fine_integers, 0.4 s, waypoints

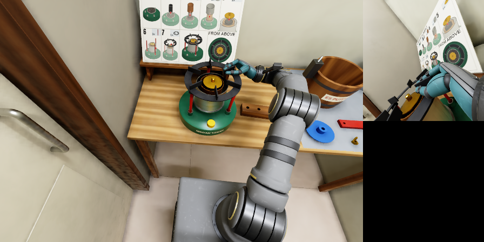R 539 46 939, -52 85 1, 85 52 10, 2, tips 13 31 104, 18 46 106, 6 45 105. Base. Head 6 56. Camera 11 166 1364, 55 6 -83, 10 -99 0
53907,4631,93853,-7298,-14615,-8724,168,1255,3082,10427,1800,4551,10633,600,4470,10487,0,0,0,1033,9832

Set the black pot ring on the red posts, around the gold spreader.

54594,3525,97439,-7268,-14541,-8755,2111,1254,1827,10378,1701,5974,10469,602,5744,10520,5,-9,-6,1044,9833
